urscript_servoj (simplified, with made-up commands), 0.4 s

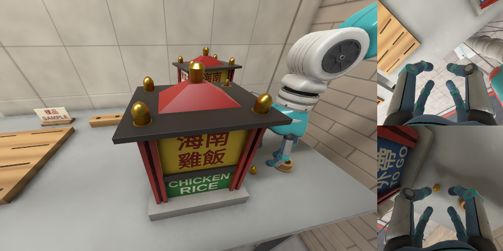R joints 81 63 -104 121 -101 53 -2, 355 -232 72, -3 10 -99, -21 -97 -9, 46, tips 0 -30 123, 29 0 124, 0 30 123, -30 0 123. L joints 117 95 -100 144 -67 78 -17, 274 294 308, -1 -2 -100, 12 -99 2, 38, tips 0 26 123, 26 0 123, 0 -26 123, -26 0 123. Torso joints 419. Base. Head -8 35. Camera 164 -12 308, 81 -11 -58, -14 -99 0
right: servoj([1.4131, 1.0910, -1.8217, 2.1101, -1.7681, 0.9309, -0.0354])
right: rq_move(161)
right: set_thumb([0.000, -0.030, 0.123])
right: set_index([0.029, 0.000, 0.124])
right: set_middle([0.000, 0.030, 0.123])
right: set_ring([-0.030, 0.000, 0.123])
left: servoj([2.0494, 1.6573, -1.7438, 2.5110, -1.1680, 1.3609, -0.2919])
left: rq_move(178)
left: set_thumb([0.000, 0.026, 0.123])
left: set_index([0.026, 0.000, 0.123])
left: set_middle([0.000, -0.026, 0.123])
left: set_ring([-0.026, 0.000, 0.123])
set_torso([0.419])
set_base([0.000, 0.000, 0.0000])
set_head([-0.1401, 0.6118])

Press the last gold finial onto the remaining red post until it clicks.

right: servoj([1.3889, 1.0500, -1.8221, 2.0745, -1.7949, 0.9190, -0.0197])
left: servoj([2.0172, 1.8964, -1.7432, 2.4627, -1.1859, 1.4965, -0.2684])
left: set_thumb([0.000, 0.026, 0.122])
left: set_middle([0.000, -0.026, 0.122])
left: set_ring([-0.027, 0.000, 0.122])
set_head([-0.1381, 0.6120])
